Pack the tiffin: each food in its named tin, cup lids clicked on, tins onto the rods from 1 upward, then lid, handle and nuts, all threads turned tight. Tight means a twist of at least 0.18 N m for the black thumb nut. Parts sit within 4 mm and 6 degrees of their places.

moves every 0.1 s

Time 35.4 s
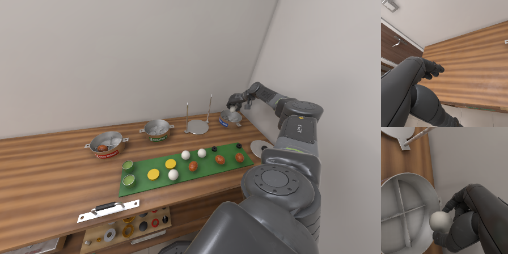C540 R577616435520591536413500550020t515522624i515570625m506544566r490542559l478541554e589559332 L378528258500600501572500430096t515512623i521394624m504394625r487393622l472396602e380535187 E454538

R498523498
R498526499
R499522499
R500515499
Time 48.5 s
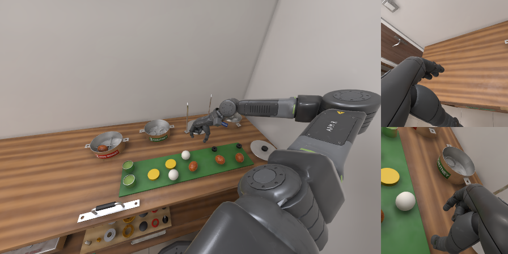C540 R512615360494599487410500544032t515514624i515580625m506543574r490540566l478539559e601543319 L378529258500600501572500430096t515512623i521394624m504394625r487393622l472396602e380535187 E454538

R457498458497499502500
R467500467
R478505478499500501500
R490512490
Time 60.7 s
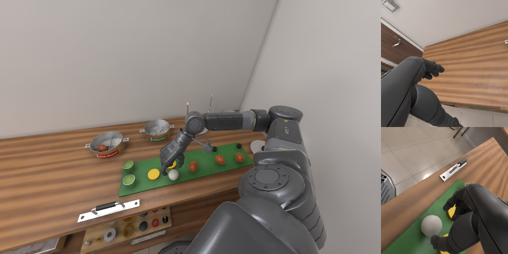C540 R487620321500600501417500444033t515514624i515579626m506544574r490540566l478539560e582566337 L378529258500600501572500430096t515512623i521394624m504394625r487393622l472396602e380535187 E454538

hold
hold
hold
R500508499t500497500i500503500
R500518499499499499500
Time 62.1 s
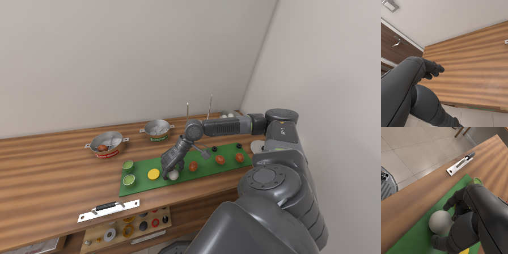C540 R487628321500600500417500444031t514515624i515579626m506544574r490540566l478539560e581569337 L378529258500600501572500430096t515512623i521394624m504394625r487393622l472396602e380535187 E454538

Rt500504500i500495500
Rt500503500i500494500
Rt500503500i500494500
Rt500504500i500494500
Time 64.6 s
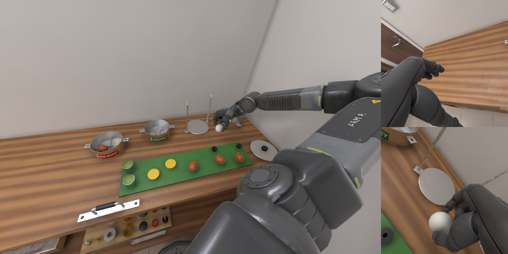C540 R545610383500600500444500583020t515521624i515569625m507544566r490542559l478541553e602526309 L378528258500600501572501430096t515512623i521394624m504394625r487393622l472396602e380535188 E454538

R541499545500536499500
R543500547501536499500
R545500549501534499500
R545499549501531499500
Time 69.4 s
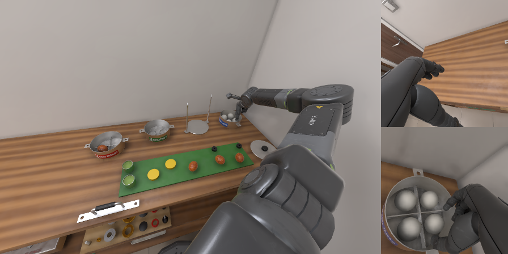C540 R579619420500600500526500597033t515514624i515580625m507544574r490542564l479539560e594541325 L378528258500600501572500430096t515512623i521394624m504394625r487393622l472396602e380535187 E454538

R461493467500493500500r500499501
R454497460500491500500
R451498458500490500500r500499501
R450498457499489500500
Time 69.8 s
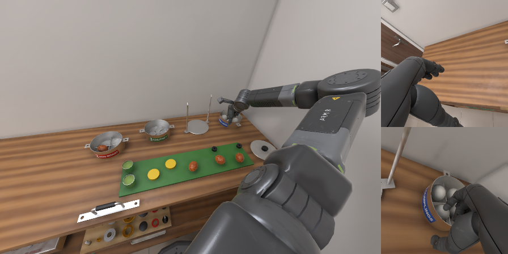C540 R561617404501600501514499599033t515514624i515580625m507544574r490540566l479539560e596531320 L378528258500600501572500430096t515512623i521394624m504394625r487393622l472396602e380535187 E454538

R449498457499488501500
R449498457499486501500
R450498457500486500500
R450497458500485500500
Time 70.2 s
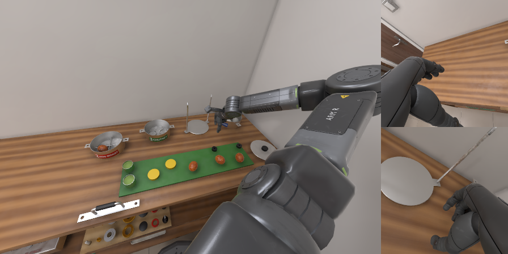C540 R539616386500600500494500600033t515514624i515580625m507544574r490540566l479539560e596530319 L378528258500600501572500430096t515512623i521394624m504394625r487393622l472396602e380535187 E454538

R449498458499485500500
R450498457499484500500
R450499457500484500500
R450498457500483501500
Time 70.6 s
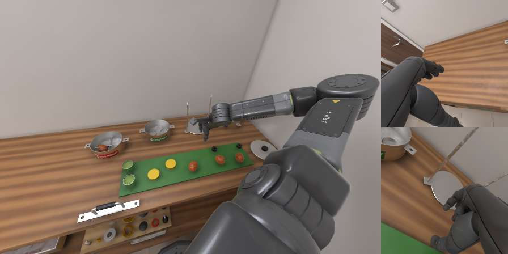C540 R518616367501600501471500596033t515514624i515580625m507544574r490540566l479539560e595537323 L378528258500600501572500430096t515512623i521394624m504394625r487393622l472396602e380535188 E454538

R449498457499483501500
R450498458499483500500
R450499458500483500500
R449499457500483500500e462582521
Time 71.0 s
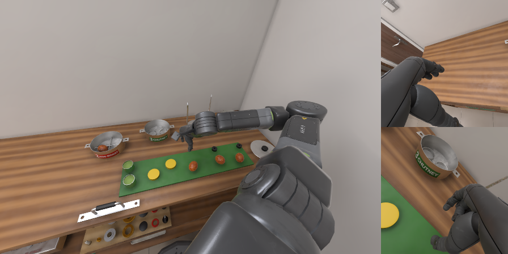C540 R496615349500600500448500585033t515514624i515580625m507544574r490540566l479539560e589563333 L378528258500600501572500430096t515512623i521394624m504394625r487393622l472396602e380535187 E454538

R450498457500484500500e449573518
R449498457500484500500
R449499456500484500500
R449498457500484500500
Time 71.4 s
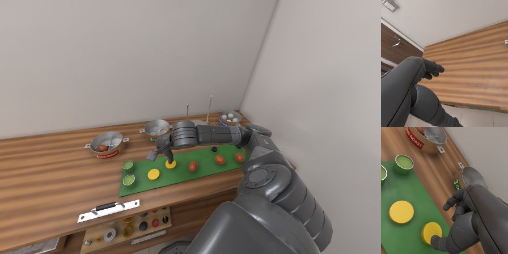C540 R475615331500600500429500570033t515514624i515580625m507544574r490540566l479539560e563590339 L378529258500600501572500430096t515512623i521394624m504394625r487393622l472396602e380535187 E454538

R450498457499484500500
R451498457499485500500
R451498457500486501500
R451498457500487501500e436508491
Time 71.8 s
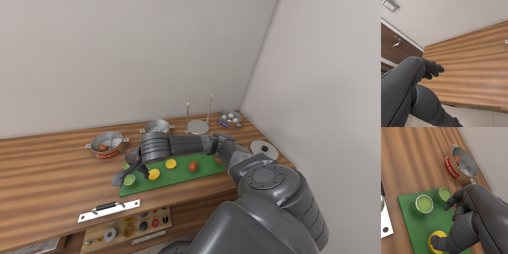C540 R453614313500600500415500553033t515514624i515580625m507544574r490540566l479539560e534601338 L378529258500600501572500430096t515512623i521394624m504394625r487393622l472396602e380535187 E454538

R450498456500487500500
R451498457500488500500
R452498458499490501500
R454497460499491501500
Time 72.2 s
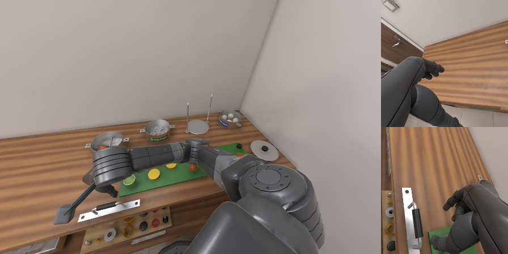C540 R432614294501600500407501537033t515514624i515580625m507544574r490540566l479539560e508602331 L378529258500600501572500430096t515512623i521394624m504394625r487393622l472396602e381535188 E454538

R457497462500492501500e456484485
R467498470500495501500e467481491
R478499480500497501500
R490499491
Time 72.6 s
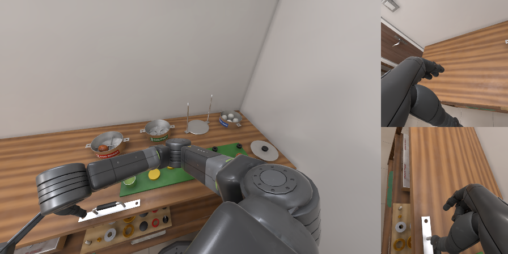C540 R417614281501600501404501528033t515514624i515580625m507544574r490540566l479539560e492596325 L378529258500600501572500431096t515512623i521394624m504394625r487393622l472396602e381535188 E454538

hold
R501499501499500501500
hold
R502499500
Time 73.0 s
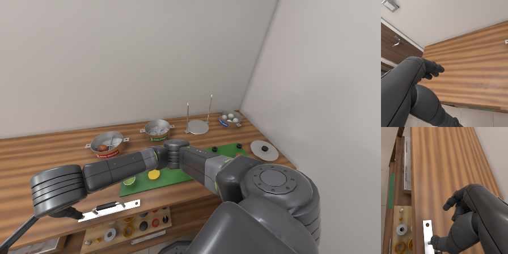C540 R415613280500600500404500528033t515514624i515580625m507544574r490540566l479539560e491596324 L378529258500600501572500430096t515512623i521394624m504394625r487393622l472396602e381535188 E454538

hold
B500501492
B501504479
B502506464
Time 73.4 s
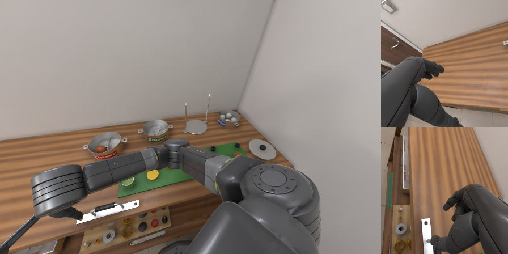C540 R415613280500600500404500528033t515514624i515580625m507544574r490540566l479539560e491596324 L378529258500600501572500430096t515512623i521394624m504394625r487393622l472396602e380535188 E454538

B502508452
B502510441
B503511433
B503512428
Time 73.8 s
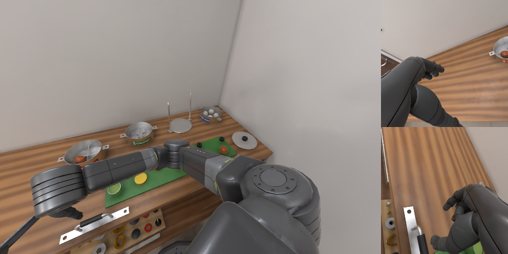C540 R415613280500600500404500528033t515514624i515580625m507544574r490540566l479539560e492596324 L378529258500600501572500430096t515512623i521394624m504394625r487393622l472396602e381536188 E454538

B503512426
B503512429
B503511435
B503509443
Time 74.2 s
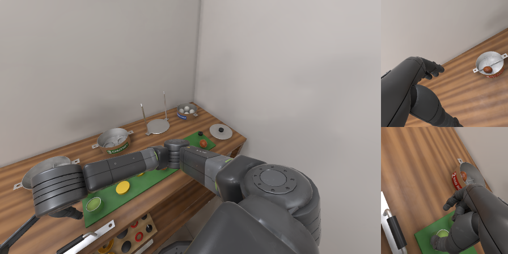C540 R415613280500600500404500528033t515514624i515580625m507544574r490540566l479539560e492596324 L378529258500600501572500430096t515512623i521394624m504394625r487393622l472396602e381535188 E454538

B502507454
B501505467
B501503482
hold
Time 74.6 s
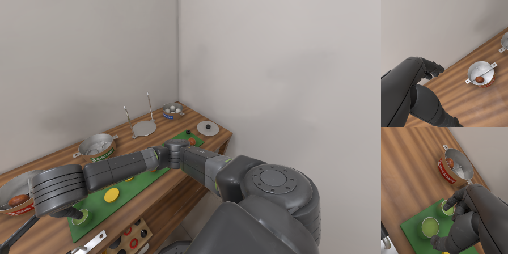C540 R416613280500600500404500528033t515514624i515580625m507544574r490540566l479539560e492596324 L379529258500600501572500430096t515512623i521394624m504394625r487393622l472396602e381535188 E454538

hold
hold
hold
R502508501t500498500i500502500
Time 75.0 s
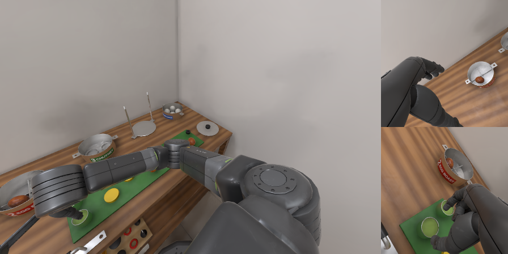C540 R415613280500600500404500528033t515514624i515580625m507544574r490540566l479539560e492596324 L378529258500600501572500430096t515512623i521394624m504394625r487393622l472396602e381535188 E454538

R502518502
R502526502t500498500
R502527501
R502524500
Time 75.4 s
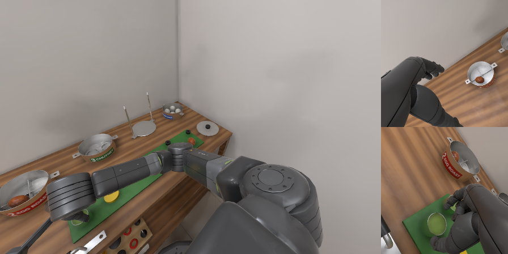C540 R416623281500600500404500528036t515512624i515582625m507544574r490540566l479539560e496601324 L378529258500600501572500430096t515512623i521394624m504394625r487393622l472396602e381535188 E454538

R501518500
R501509500
hold
hold
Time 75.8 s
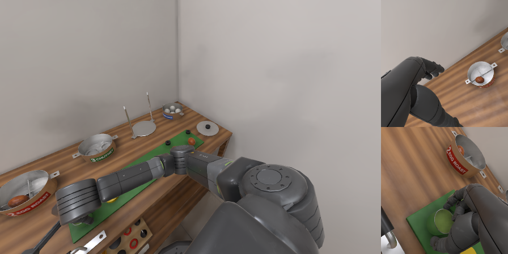C540 R416629281500600500404500528036t515512624i515582625m507544574r490540566l479539560e498604323 L378529258500600501572500430096t515512623i521394624m504394625r487393622l472396602e381535188 E454538

hold
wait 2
R503498501
hold
hold
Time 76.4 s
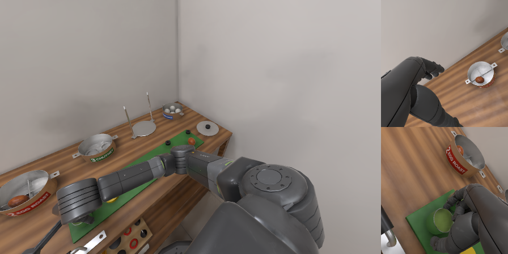C540 R416628281500600500404500528036t515512624i515582625m507544574r490540566l479539560e498604323 L378529258500600501572500430096t515512623i521394624m504394625r487393622l472396602e381535188 E454538

hold
Rt500504500i500496500
Rt500505500i500495500
Rt500505500i500495500
Rt500504500i500495500
Rt500504500i500495500
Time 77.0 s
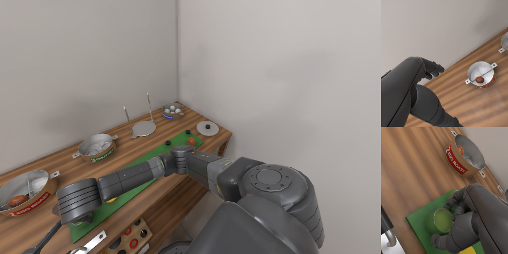C540 R416628281500600500404500528028t515517624i515576625m507544574r490540566l479539560e498604323 L378529258500600501572500430096t515512623i521394624m504394625r487393622l472396602e381535188 E454538

Ri500495500
Rt500499500i500499500
Rt501504499i501496499m500500499r500500499l500500499
R502496500t501506499i501495499m500500497r500500497l501500497
R502488500i500495499
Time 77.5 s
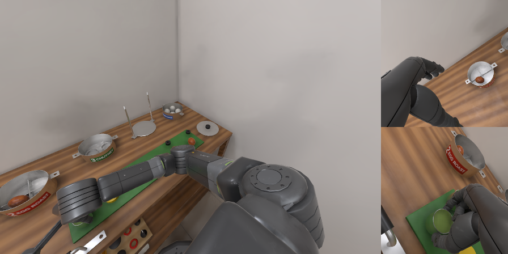C540 R416628281500600500404500528025t515518624i515573625m507544572r490540565l479539558e498604323 L378529258500600501572500430096t515512623i521394624m504394625r487393622l472396602e381535188 E454538

R501481502m500500497r500500497l501500497
R499479506500501500500m500500497r500500497
R497481514500502500500m500500497l500501498
R494483526500504500500m500500497r500501498e500486511
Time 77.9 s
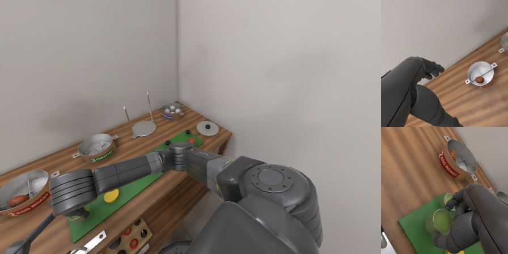C540 R415620284500600500404500529025t515518624i515573625m507544568r490540561l479539555e496600325 L378529258500600501572500430096t515512623i521394624m504394625r487393622l472396602e381535188 E454538

R492483537500506500500
R490482544500507500500r500501499l500501499
R488483548500508500500
R488486550500510501500
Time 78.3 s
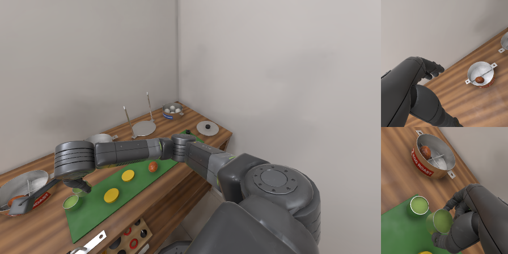C540 R411614302501600500408501539025t515518624i515573625m507544566r490541560l479541554e497594330 L378529258500600501572500430096t515512623i521394624m504394625r487393622l472396602e381535188 E454538

R488489551501510501500
R488494551501510500500
R487496552500511500500
R487498552500511500500e497488504
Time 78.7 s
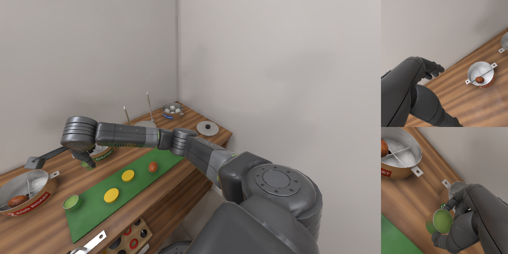C540 R405611324501600500415501553025t515518624i515573625m507544566r490541560l478541554e497589333 L378529258500600501572500430096t515512623i521394624m504394625r487393622l472396602e381535187 E454538

R487498552501511501500e495486503
R488499551501510501500t499505500r500501499
R488499549501509501500
R489499547501507501500
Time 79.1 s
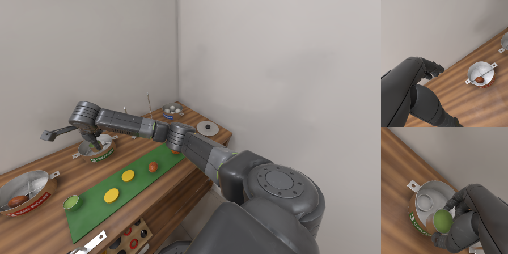C540 R399611346501600500424501565025t514518624i515573625m507544566r490542559l478541554e494584333 L378529258500600501572500430096t515512623i521394624m504394625r487393622l472396602e381536187 E454538

R490499541500505501500
R493500531500504500500
R495502520501503500500
R498507510
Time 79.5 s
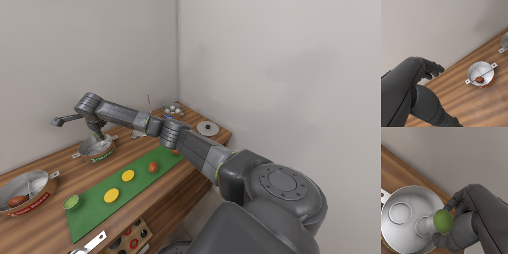C540 R395612361501600499428501570025t514518624i515573625m507544566r490542559l478541554e490579331 L378529258500600501572500430096t515512623i521394624m504394625r487393622l472396602e381535187 E454538

R500510503
hold
hold
hold
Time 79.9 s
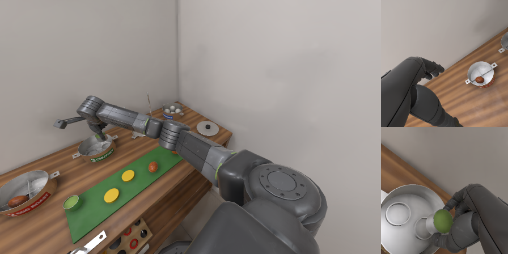C540 R395615362501600500428500570025t514518624i515573625m507544566r490542559l478541554e489580331 L378529258500600501572500430096t515512623i521394624m504394625r487393622l472396602e381535187 E454538

hold
R502510499
R502521498500500501500
R502525498
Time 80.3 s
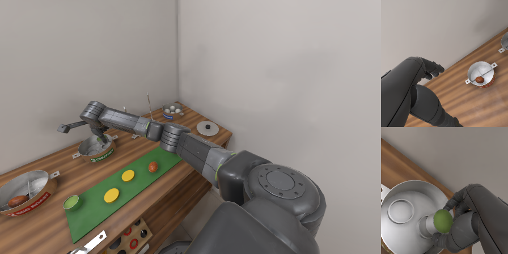C540 R395621361500600500428500570025t514518624i515573625m507544566r490542559l478541554e490583330 L378529258500600501572500430096t515512623i521394624m504394625r487393622l472396602e381535187 E454538

R501521499
R501513500
hold
Rt501506499
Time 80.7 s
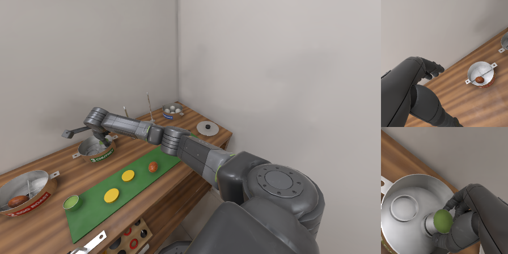C540 R395626361500600500428500570025t514518624i515573625m507544566r490542559l478541554e490586329 L378529258500600501572500430096t515512623i521394624m504394625r487393622l472396602e381535187 E454538

hold
hold
hold
R502500500
R502501500
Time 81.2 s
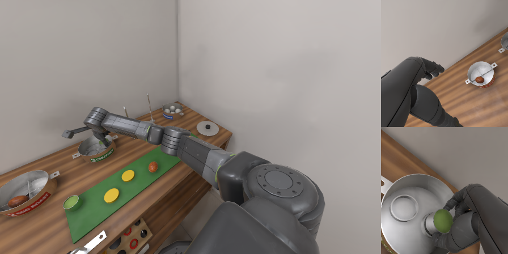C540 R395626361500600500428500570025t514519624i515574625m507544566r490542559l478541554e491586329 L378529258500600501572500430096t515512623i521394624m504394625r487393622l472396602e381535187 E454538

R501502500
R501503500
R501505500
R502505500
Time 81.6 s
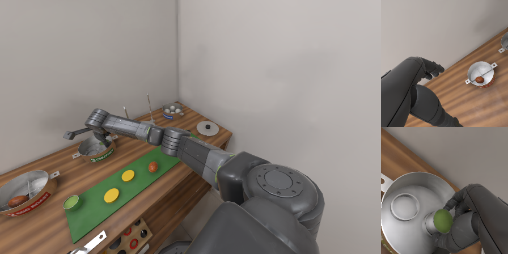C540 R395628361500600500428500570025t514519624i515574625m507544566r490542559l478541554e491586329 L378529258500600501572500430096t515512623i521394624m504394625r487393622l472396602e381535187 E454538

R502504499
R501501500
hold
R501498500
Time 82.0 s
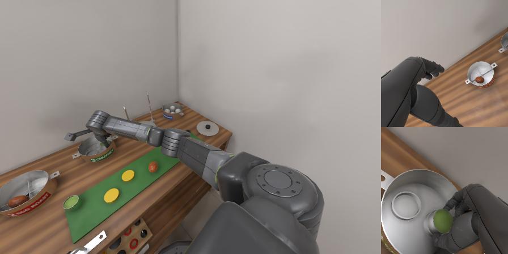C540 R395629361500600500428500570025t514519624i515574625m507544566r490542559l478541554e491587329 L378529258500600501572500430096t515512623i521394624m504394625r487393622l472396602e381535187 E454538

hold
Rt501504500i501496500
Rt500501500i500499500
Rt500499500i500501500
Rt500499500i500501500
Rt500498500i500502500
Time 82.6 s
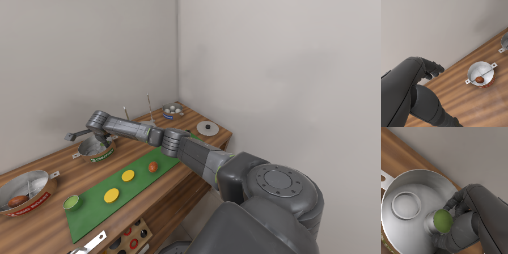C540 R395629361500600500428500570027t515518624i515575625m507544566r490542559l478541554e491587329 L378529258500600501572500430096t515512623i521394624m504394625r487393622l472396602e381535187 E454538

Rt500497500i500502500
Rt500496500i500503500
Ri500503500m500500504r500500502l500500502
Rm500500506r500500503l500500503
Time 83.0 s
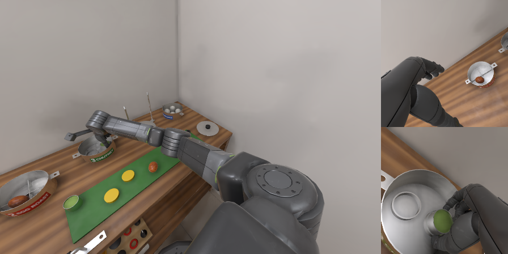C540 R395629361500600500428500570032t514514624i515578625m507544567r490542559l478541554e491587329 L378529258500600501572500430096t515512623i521394624m504394625r487393622l472396602e381535187 E454538

Rm500500506r500500504
R501497500r500500502
R501486500r499500502l500500502e498491504
R502475498499500500500m500500501r499500502
